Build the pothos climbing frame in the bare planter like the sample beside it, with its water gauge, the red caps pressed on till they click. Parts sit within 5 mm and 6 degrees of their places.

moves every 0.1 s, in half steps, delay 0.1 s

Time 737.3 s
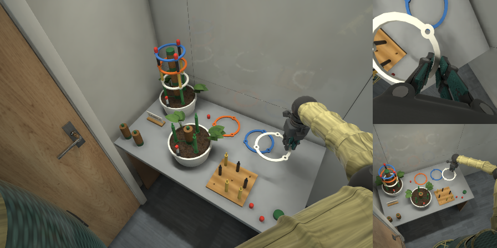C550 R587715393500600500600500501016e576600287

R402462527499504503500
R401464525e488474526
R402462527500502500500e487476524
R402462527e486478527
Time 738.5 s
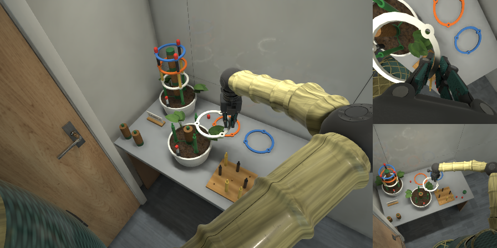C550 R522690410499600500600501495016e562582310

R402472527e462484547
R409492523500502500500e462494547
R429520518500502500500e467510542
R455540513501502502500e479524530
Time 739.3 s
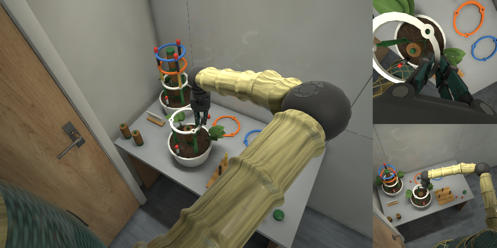C550 R498694417499600500600501492016e552585322

hold
hold
hold
hold
R499500498
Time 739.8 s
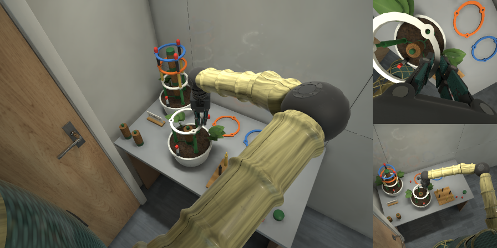C550 R498694417499600500600501492016e552585322

hold
hold
hold
R500502500
R501504502
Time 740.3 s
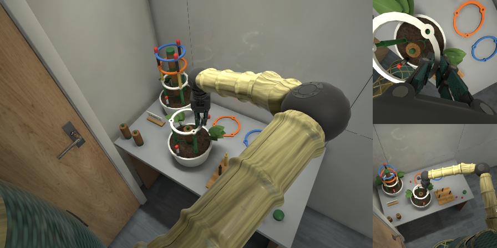C550 R498695417499600500600501492016e552585322

R500508500
R500512500
R500516500
R500518500
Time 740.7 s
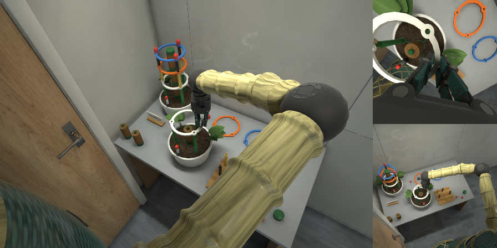C550 R498697417499600500600501492016e552586323

R500518500e498516505
R500518500e501518502
R500518500
R499516498
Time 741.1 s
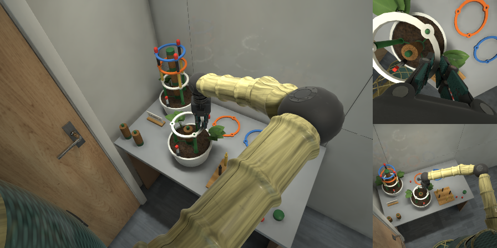C550 R498702417499600500600501492016e552589324

R499510498
hold
hold
hold
R498500501500500500540
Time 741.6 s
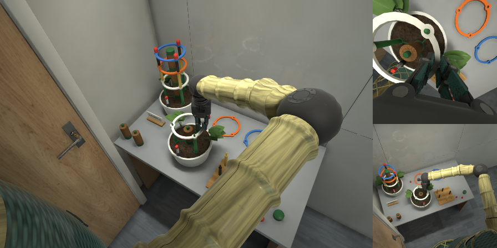C550 R498703417499600500600501492016e552590324

R498500501500500500540
R500500500500500500540
R500500500500500500520
hold
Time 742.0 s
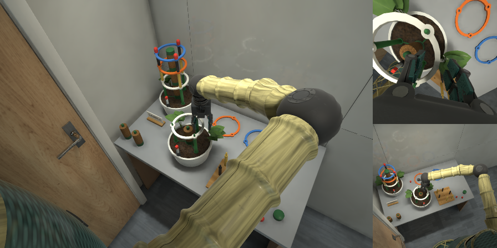C550 R498703417499600500600501492060e552590324

hold
R497482499
R496454500
R479434499e498462496
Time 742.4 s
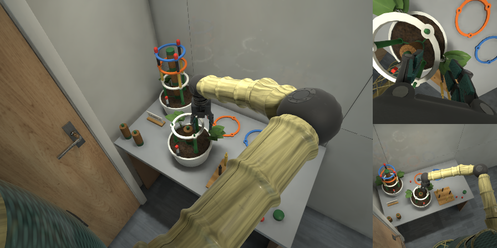C550 R498700417499600500600501492062e552587323

R452432496499500498500e489464505
R424444494e477466517
R405454496e466466527
R404466494e464476531
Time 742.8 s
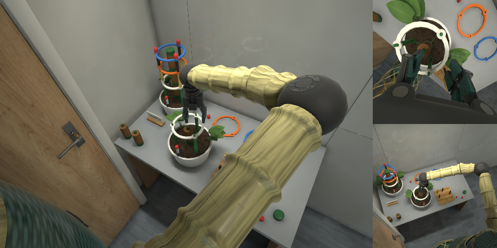C550 R486687416499600500600501492062e547579326

R408472493e462480531
R424476494e466484527
R443482496e475486518
R465490497e485494511
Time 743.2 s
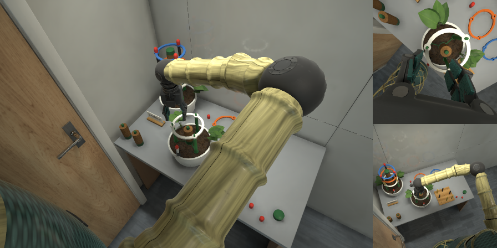C550 R467681415500600500600500492062e540575332

R487496500
hold
hold
hold
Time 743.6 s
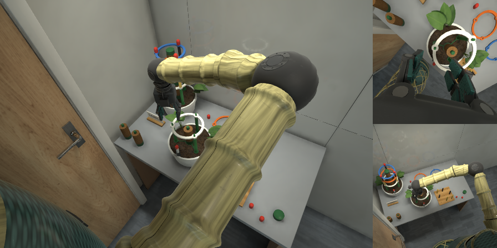C550 R464680414499600499600501492062e539575333

B504500497
B514500490
B527500480
R506504504 B538499471
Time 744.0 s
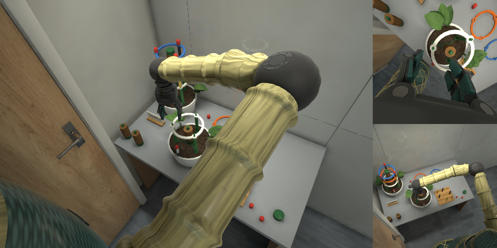C550 R469679416500600500599500490062e545575334

R506504504 B544499466
B546499466
B542499469
B533499475
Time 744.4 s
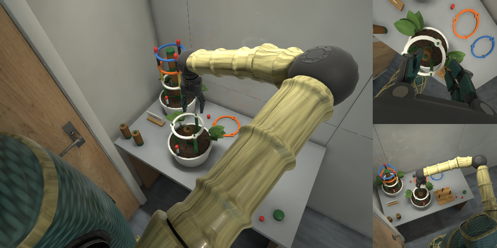C550 R497680425499600499598501480062e563575335

B520499485
R493496497 B507500498
B501500514
B500500532
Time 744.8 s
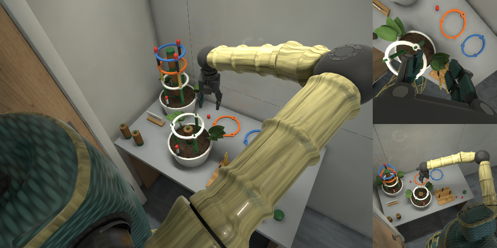C550 R506680428499600499597501477062e567575337

R496502505 B500500548
B500500558
B499500561
R496496497502498499500 B499500559
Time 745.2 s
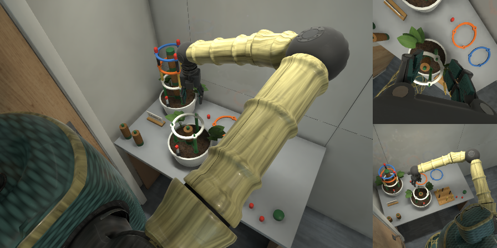C550 R481680440499600499600501492062e554575362

B500500550
B500500535
R504502501 B500500518
hold
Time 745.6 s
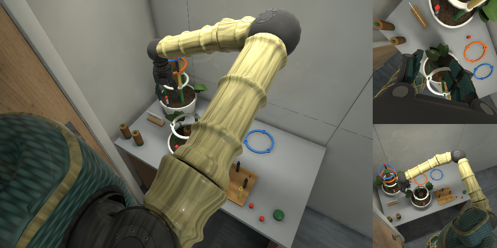C550 R458680447500600500600500506062e543574377

R505498496
R502498499500502500500
hold
hold
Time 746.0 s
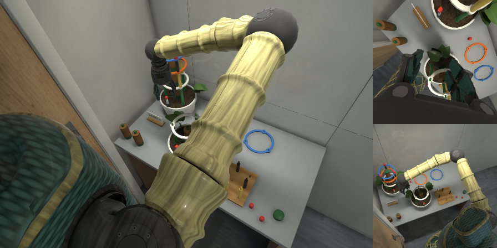C550 R458680447500600500600500505062e543574376

hold
R472516492500506500500
R441534487500514500500
R419548484500518500500e446522536
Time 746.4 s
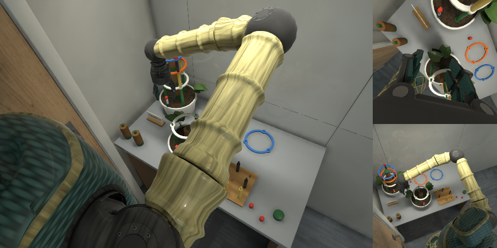C550 R454682446499600500600501502062e539575379

R409552483500520500500e441530538
R407554479500522500500e434528538
R407554477500522500500e430530537
R407556479500520500500e427534536
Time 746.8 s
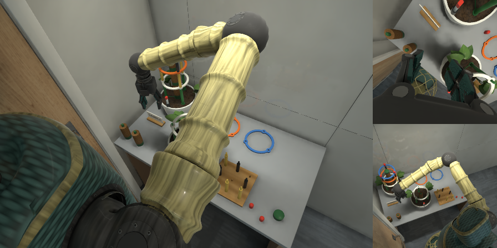C550 R435694442500600499599500486062e524582388

R407558479501520502500e430534531
R414562481503522501500e427540529
R422568481500522500500e432544524
R441570487501518502500e445546518
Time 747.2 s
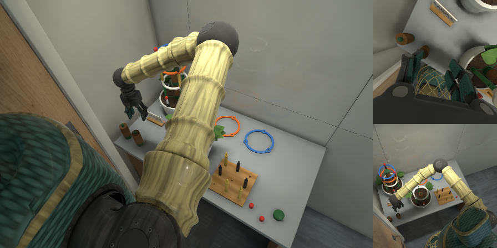C550 R415707437500600499595500470062e507591395

R460572492501516502500e456552514
R480558496502512499500e473542507
R492546496502506499500
R501526497
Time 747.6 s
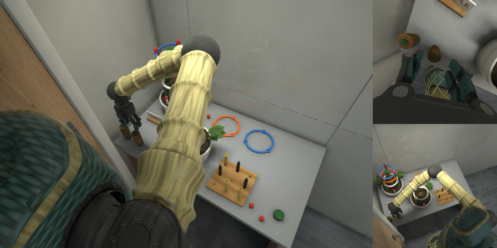C550 R407722436500600499591500460062e500600397

hold
hold
hold
R500524500
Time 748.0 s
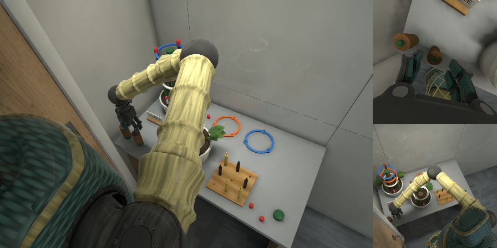C550 R407724436500600500591500459062e500600397

R501550502
R498560501e489546499
R500558500e492546501
R500548500
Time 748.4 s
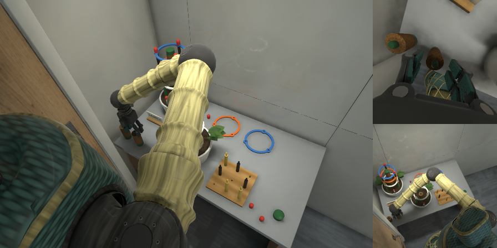C550 R407734436500600499591500459062e498609397

R499534498
R501512502
hold
hold
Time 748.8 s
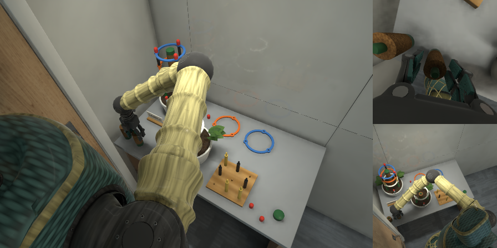C550 R407741436500600500591500459062e496612397

R500498500500500500471
hold
R500500500
hold
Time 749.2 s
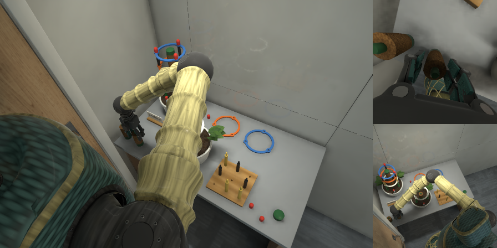C550 R407740436500600500591500459042e496612397

R500494500
R500468500e512480498
R500436500e520456498
R500408500
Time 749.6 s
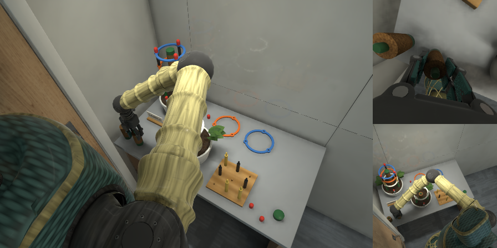C550 R407736436500600500591500459042e498607397

R501396497
R508392498e533430492
R517394495e544438486
R535400491e551434482
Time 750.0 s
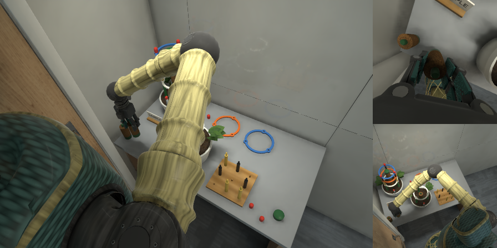C550 R408713435500600500591500459042e505591395

R550406486e560434477
R564416484e570436469
R577428480e578442463
R587438477e582454459
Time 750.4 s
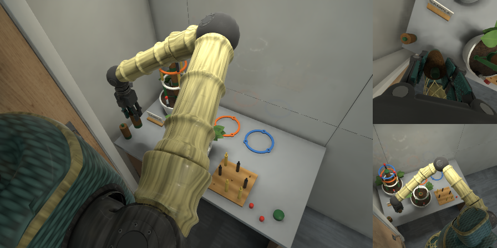C550 R420693432499600500591501459042e520576389

R593442477e586458454
R595450476e586460447
R597452475e583464444
R597454475e582468440
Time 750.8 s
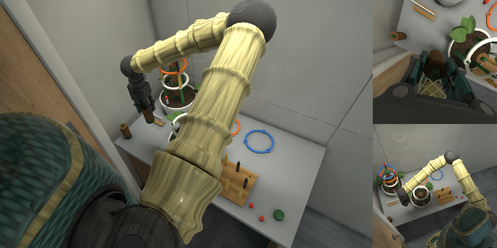C550 R441681427499600500591501459042e539567377

R599456475e582468434
R601458474e579472431
R601464474e576480430
R597484475e571492433
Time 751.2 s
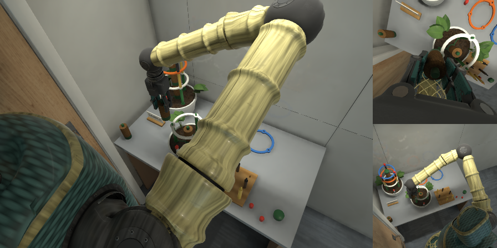C550 R463671422499600500591501459042e557561362

R590510478e562506443
R566540483e542520466
R541562489e520530491
R518560496e506530506
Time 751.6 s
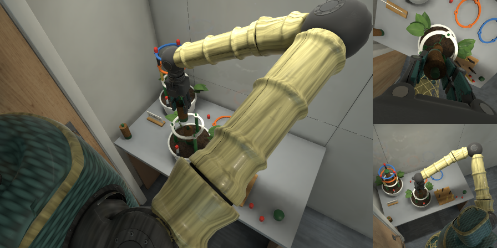C550 R480676417499600500591501460042e567565354

R504546501e501526510
R500524500e498514507
R499508498
hold
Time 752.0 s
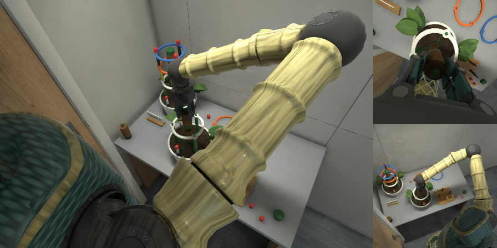C550 R481685417500600500591500459042e567569355

hold
hold
hold
hold
